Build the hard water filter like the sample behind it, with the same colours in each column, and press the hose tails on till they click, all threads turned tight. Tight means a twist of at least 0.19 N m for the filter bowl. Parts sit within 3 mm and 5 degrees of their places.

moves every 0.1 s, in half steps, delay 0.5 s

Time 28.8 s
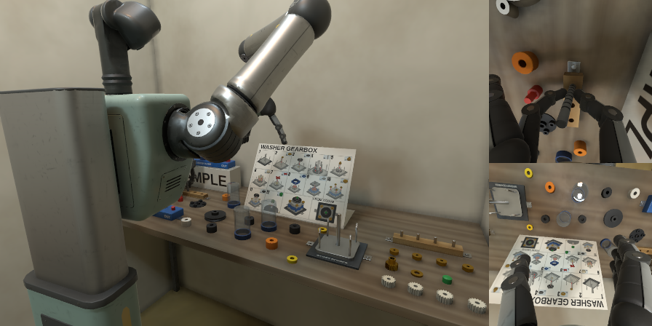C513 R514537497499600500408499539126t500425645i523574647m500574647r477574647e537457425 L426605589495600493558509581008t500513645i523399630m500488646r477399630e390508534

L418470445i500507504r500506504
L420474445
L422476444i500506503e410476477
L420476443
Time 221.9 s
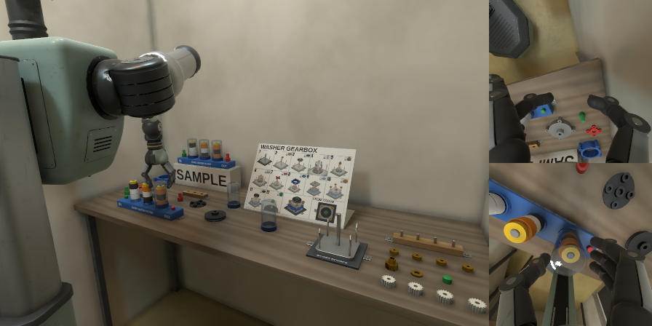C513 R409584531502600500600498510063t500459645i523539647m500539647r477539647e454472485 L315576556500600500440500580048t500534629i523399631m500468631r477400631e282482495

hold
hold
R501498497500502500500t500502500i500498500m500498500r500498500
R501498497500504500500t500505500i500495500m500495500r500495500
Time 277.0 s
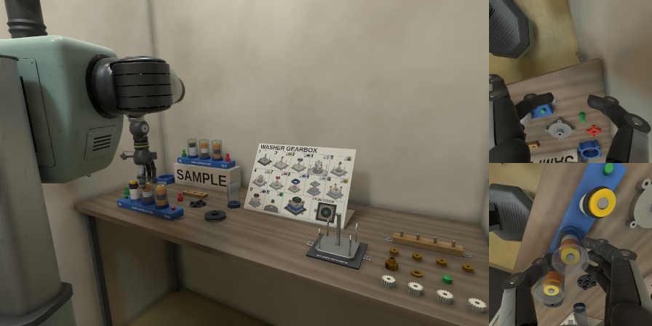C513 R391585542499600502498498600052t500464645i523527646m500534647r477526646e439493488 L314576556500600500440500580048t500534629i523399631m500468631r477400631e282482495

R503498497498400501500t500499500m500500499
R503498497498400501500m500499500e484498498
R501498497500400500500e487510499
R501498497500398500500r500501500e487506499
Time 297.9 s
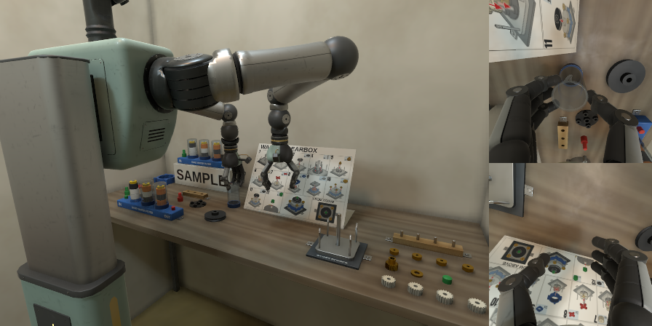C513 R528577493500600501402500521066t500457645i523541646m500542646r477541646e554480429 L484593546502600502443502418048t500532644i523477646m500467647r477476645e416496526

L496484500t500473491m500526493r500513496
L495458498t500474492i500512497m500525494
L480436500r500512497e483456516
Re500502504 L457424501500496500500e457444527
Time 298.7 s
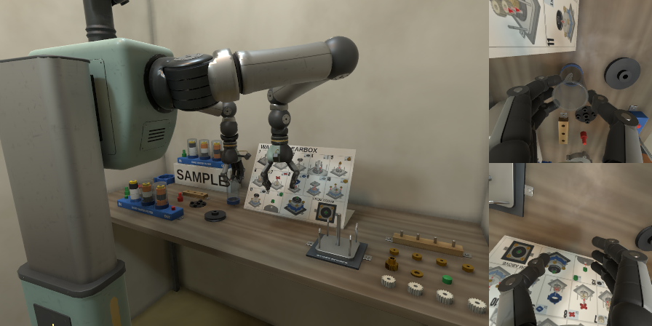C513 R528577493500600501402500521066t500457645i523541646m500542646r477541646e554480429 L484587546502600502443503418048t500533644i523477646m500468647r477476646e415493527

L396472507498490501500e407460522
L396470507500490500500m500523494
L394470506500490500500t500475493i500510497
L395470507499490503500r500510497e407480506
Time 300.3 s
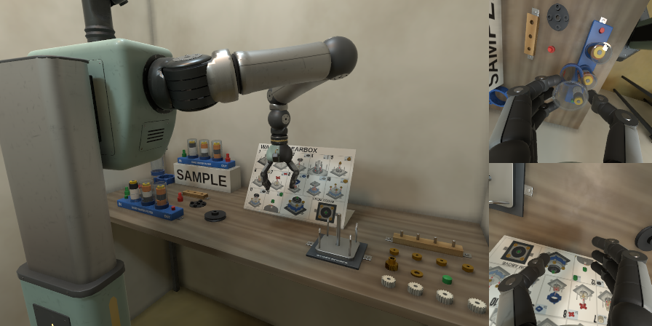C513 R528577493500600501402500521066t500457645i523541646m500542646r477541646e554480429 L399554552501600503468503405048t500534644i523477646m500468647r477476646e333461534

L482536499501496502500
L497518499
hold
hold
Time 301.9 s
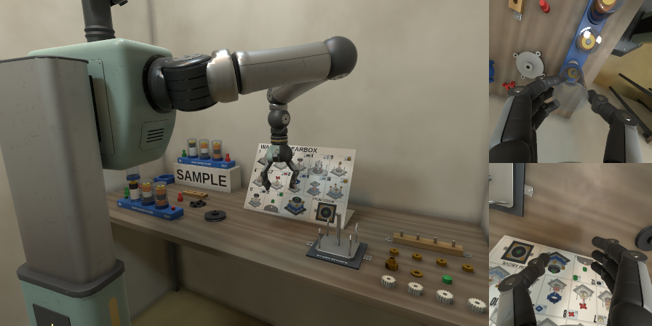C513 R528577493500600501402500521066t500457645i523541646m500542646r477541646e554480429 L374560554500600503478503403048t500534644i523477646m500468647r477476646e309470524

L499560498e510516513
L497562499e512520514
L497550499e509524511
L498530496e503520507
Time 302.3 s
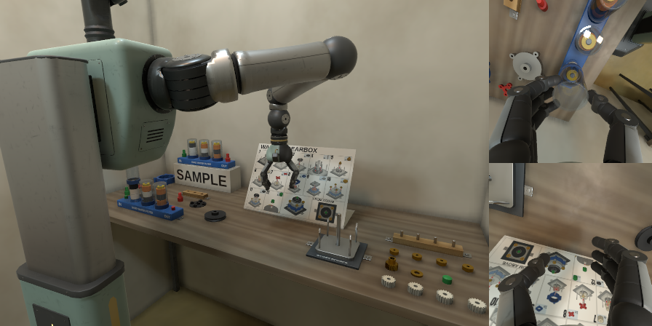C513 R528577493500600501402500521066t500457645i523541646m500542646r477541646e554480429 L374565553500600503478503403048t500534644i523477646m500468647r477476646e310472525

hold
hold
hold
hold
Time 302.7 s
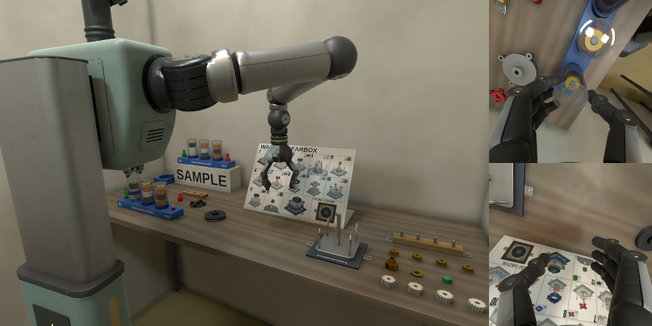C513 R528577493500600501402500521066t500457645i523541646m500542646r477541646e554480429 L374578553500600502478502403048t500534644i523477646m500468647r477476646e311475527

hold
hold
hold
hold
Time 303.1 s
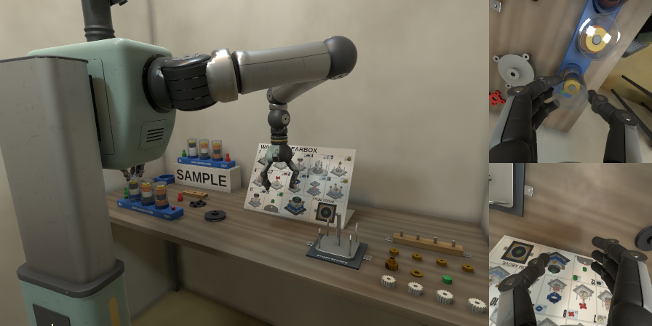C513 R528577493500600501402500521066t500457645i523541646m500542646r477541646e554480429 L374580553501600503478503403048t500534644i523477646m500468647r477476646e312478528

hold
L499502498
L501506497502500499500e501510502
L500510496e496518502
L498508496e499516503
L497508499e502508504
L499510498
L500508500503500501500
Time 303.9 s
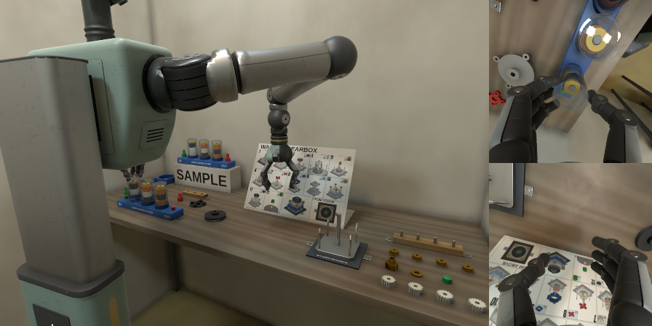C513 R528577493500600501402500521066t500457645i523541646m500542646r477541646e554480429 L374581553501600503478503403048t500534644i523477646m500468647r477476646e312478528

L499498498500500500500m500524493r500511497
hold
hold
L499498498
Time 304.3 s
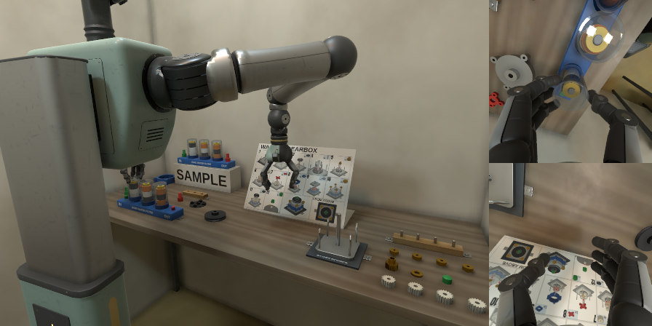C513 R528577493500600501402500521066t500457645i523541646m500542646r477541646e554480429 L374583553501600503478503403048t500534645i523477646m500468647r477477646e311481528

hold
hold
L500500500502520499500
L500500500502556499500
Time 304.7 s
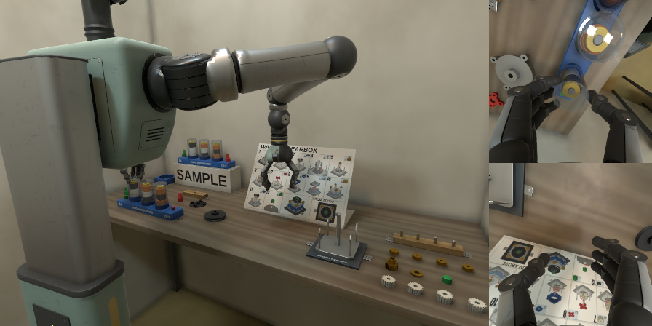C513 R528577493500600501402500521066t500457645i523541646m500542646r477541646e554480429 L374583553501600503478503403048t500534645i523477646m500468647r477477646e311481528

L498502501500582500500
L498502501500592500500
L498500501500590500500
L497502499500588500500
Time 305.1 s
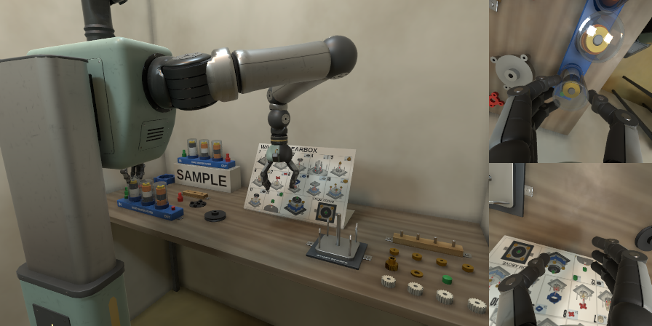C513 R528577493500600501402500521066t500457645i523541646m500542646r477541646e554480429 L374583553501600503476503403048t500534645i523477646m500468647r477477646e311481528

L497502499500590500500
L497502499500592500500
L498502496500590500500
L498502496499590498500
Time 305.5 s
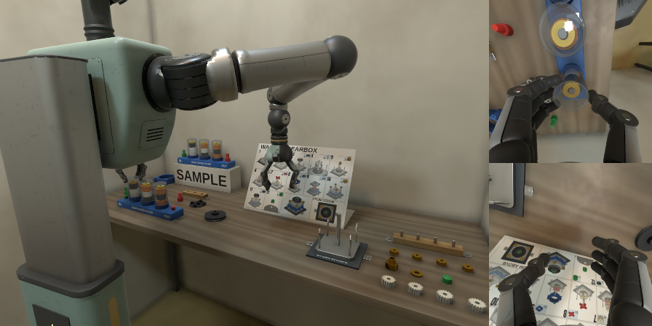C513 R528577493500600501402500521066t500457645i523541646m500542646r477541646e554480429 L374583553503600502425504434048t500534645i523477646m500468647r477477646e310482527

L498500496499588498500
L500500496500590500500
L500502496500590500500
L501502497498592501500
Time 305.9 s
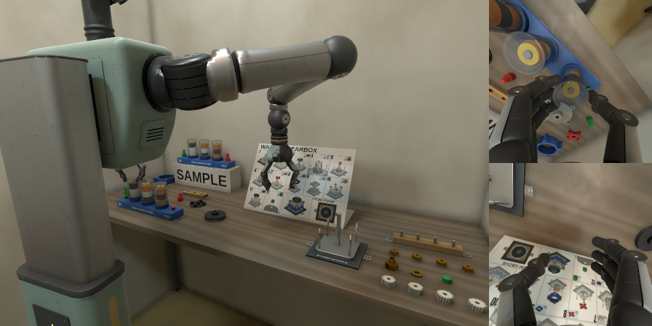C513 R528577493500600501402500521066t500457645i523541646m500542646r477541646e554480429 L374583553503600501400503497048t500534645i523477646m500468647r477477646e310482527

L503500497498590501500
L503500497499590498500
L501500497499590498500
L502502499500592500500
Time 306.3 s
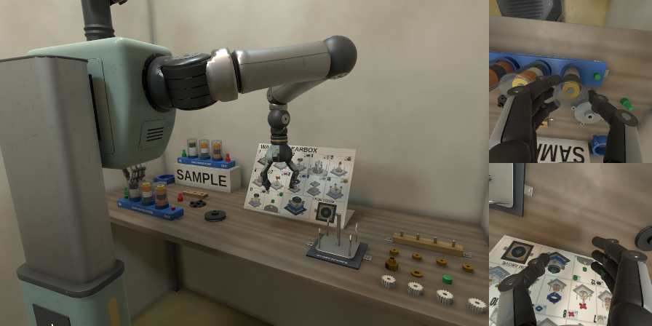C513 R528577493500600501402500521066t500457645i523541646m500542646r477541646e554480429 L374583553503600498421503561048t500534645i523477646m500468647r477477646e310482527

L502502499498590501500
L502500499498592501500
L503500501500590500500
L501500502500588500500
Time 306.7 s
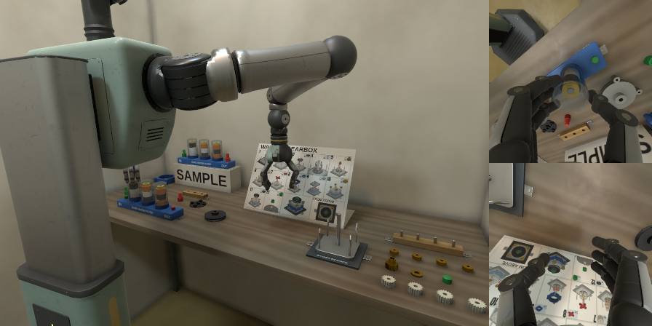C513 R528577493500600501402500521066t500457645i523541646m500542646r477541646e554480429 L374583553501600497477503597048t500534645i523477646m500468647r477477646e312481529

L500500500498592501500
L500500500498590501500
L498500501500590500500
L498500501500590500500
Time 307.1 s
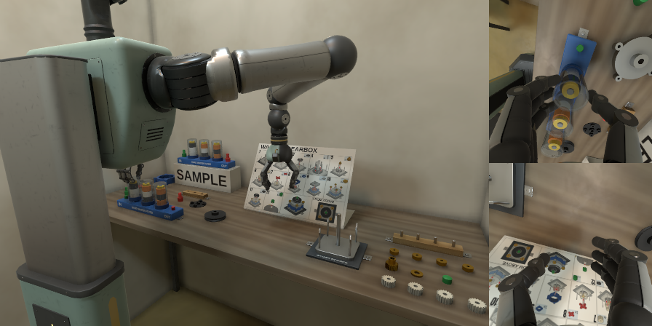C513 R528577493500600501402500521066t500457645i523541646m500542646r477541646e554480429 L374583553498600497544504590048t500534645i523477646m500468647r477477646e314480530

L498502501498590501500
L497502499498590501500
L497502499500590500500
L497500499501590502500
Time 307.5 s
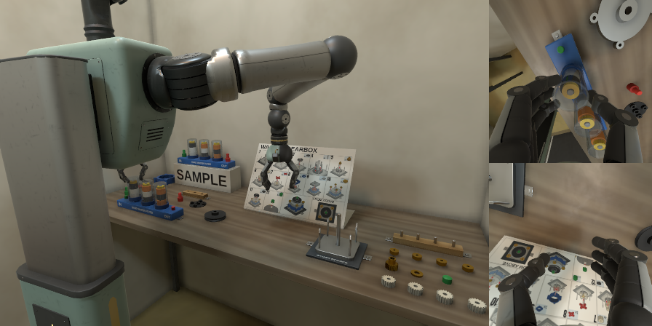C513 R528577493500600501402500521066t500457645i523541646m500542646r477541646e554480429 L374583553497600498591504541048t500534645i523477646m500468647r477477646e316479531

L497500499501590502500
L499502498500590500500
L500502500500576500500
L500500500501540502500
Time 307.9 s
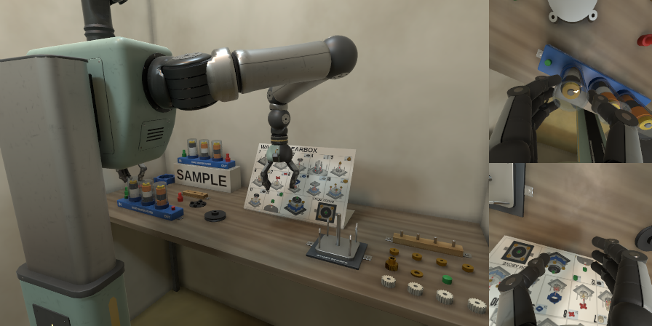C513 R528577493500600501402500521066t500457645i523541646m500542646r477541646e554480429 L374583553497600500596503474048t500534645i523477646m500468647r477477646e315478530

hold
hold
hold
L499498498500500500500
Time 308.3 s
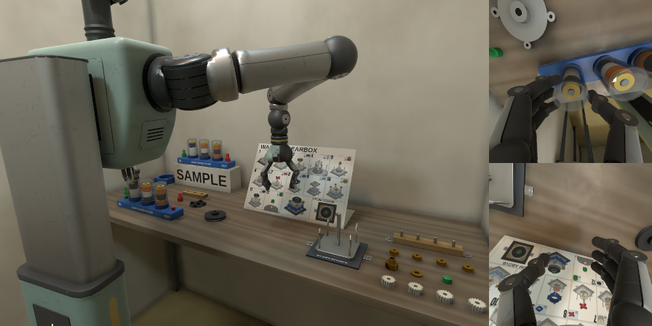C513 R528577493500600501402500521066t500457645i523541646m500542646r477541646e554480429 L374583553498600503559503419048t500534645i523477646m500468647r477477646e314478530

hold
hold
hold
L499500498502498499500t500482496i500506499m500517496r500508498
L500502500502496499500t500495499i500502499m500505499r500502499
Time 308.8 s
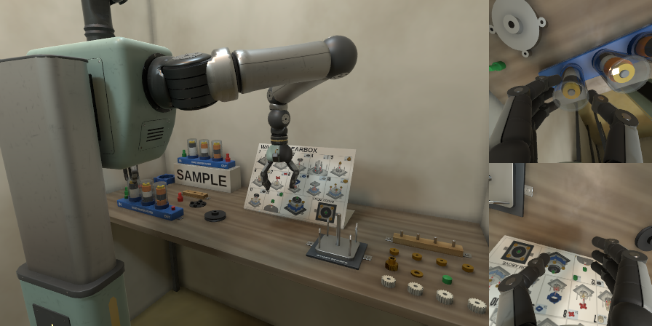C513 R528577493500600501402500521066t500457645i523541646m500542646r477541646e554480429 L374583553498600503550504413048t500534645i523477646m500468647r477477646e315478530

Lt500501500i500499500m500499500r500499500
L499502498501496502500
L499502498501490502500i500499500m500499500r500499500
L499500498500478500500t500501500i500498500m500499500r500499500
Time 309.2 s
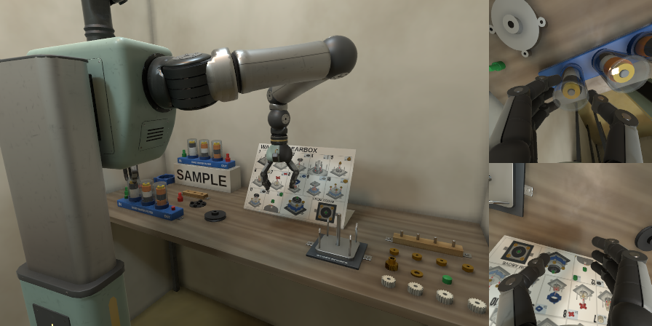C513 R528577493500600501402500521066t500457645i523541646m500542646r477541646e554480429 L374583553498600503550503413048t500534645i523477646m500468647r477477646e314478530

L499500498502446499500t500503500i500496500m500497500r500497500
L498500496502412499500t500507500i500488500m500493500r500489500
L498500496500398500500t500508500i500486500r500484500e509504507
L500498496500394500500t500504500m500497499r500488500
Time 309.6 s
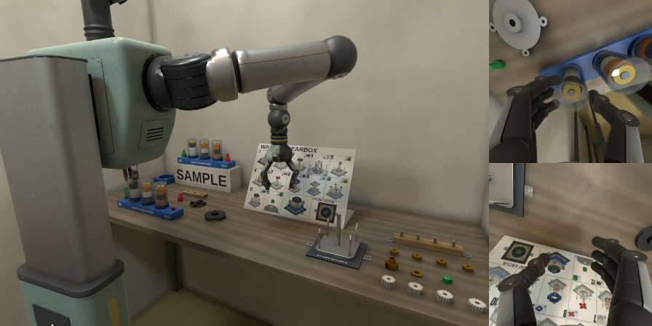C513 R528577493500600501402500521066t500457645i523541646m500542646r477541646e554480429 L374583553498600503553504415052t500536645i523476646m500467647r477476646e314478530

L501498497500394500500t500501500r500495500
L501500497500394500500t500498500i500498500
L499500498501394502500i500499501e502504504
L499498498503396501500t500498500
